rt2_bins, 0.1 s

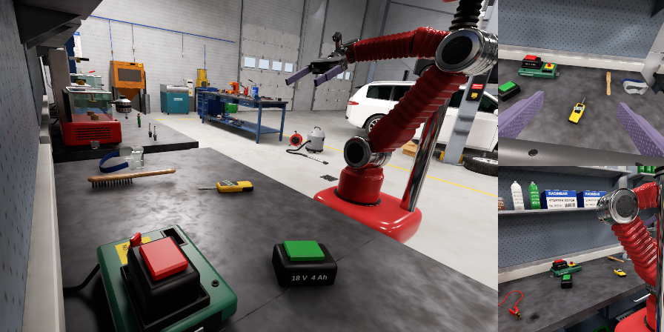R 226 -180 371, 89 -3 -45, -5 -100 -3, 128. Camera 937 452 358, -59 -74 -32, -80 60 7

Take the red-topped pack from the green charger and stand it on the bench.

0 128 127 125 132 125 133 0
